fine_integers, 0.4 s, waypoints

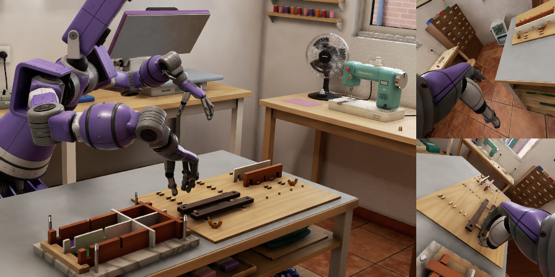R 546 -436 101, 5 0 -100, 58 82 3, 24, tips 15 27 125, 24 66 125, 7 67 126, -10 41 66. L 456 302 121, 0 0 -100, -100 0 0, 96, tips 15 12 123, 21 -106 124, 4 -106 125, -13 -107 122. Base. Camera 810 -1891 654, -13 95 -27, 99 15 4
54649,-43637,10132,9364,29456,301,2428,1479,2724,12478,2385,6631,12547,651,6674,12563,-992,4060,6557,45613,30200,12090,22230,-22188,-36,9600,1502,1196,12309,2111,-10565,12424,397,-10618,12530,-1255,-10692,12154,0,0,0

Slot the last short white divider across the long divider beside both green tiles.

54548,-43683,10182,9368,29447,289,2442,1491,2708,12481,2376,6665,12541,643,6707,12553,-996,4093,6538,45532,30166,12125,22225,-22190,-32,9600,1500,1196,12309,2112,-10563,12425,397,-10616,12531,-1257,-10692,12153,3379,4192,739
